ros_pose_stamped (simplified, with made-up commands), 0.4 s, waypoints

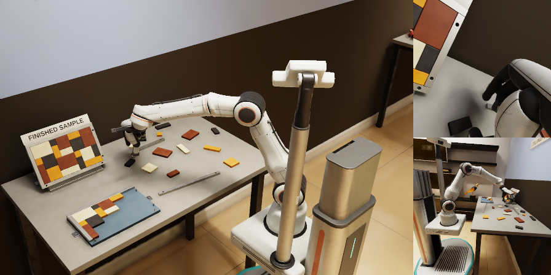R 699 293 914, 11 -3 -99, 95 -31 11, 38, tips 21 25 166, 21 107 167, 9 62 105, -14 57 93, -30 55 84. Base. Camera -754 1153 1982, 64 -57 -52, -66 -75 2
pose: {position: {x: 0.6995, y: 0.2925, z: 0.9138}, orientation: {x: 0.807, y: 0.587, z: 0.033, w: 0.046}}
gripper: {position: 0.0378}
thumb: {thumb_x: 0.0211, thumb_y: 0.0254, thumb_z: 0.1661}
index: {index_x: 0.0213, index_y: 0.1071, index_z: 0.1667}
middle: {middle_x: 0.0085, middle_y: 0.0620, middle_z: 0.1052}
ring: {ring_x: -0.0137, ring_y: 0.0568, ring_z: 0.0934}
little: {little_x: -0.0304, little_y: 0.0554, little_z: 0.0843}
base: {forward: 0.0000, left: 0.0000, turn_left: 0.000}

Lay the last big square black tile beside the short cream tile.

pose: {position: {x: 0.8130, y: 0.1775, z: 0.8914}, orientation: {x: 0.851, y: 0.524, z: 0.017, w: 0.029}}
thumb: {thumb_x: 0.0213, thumb_y: 0.0253, thumb_z: 0.1661}
index: {index_x: 0.0213, index_y: 0.1071, index_z: 0.1670}
middle: {middle_x: 0.0083, middle_y: 0.0623, middle_z: 0.1048}
ring: {ring_x: -0.0137, ring_y: 0.0568, ring_z: 0.0930}
little: {little_x: -0.0302, little_y: 0.0554, little_z: 0.0843}
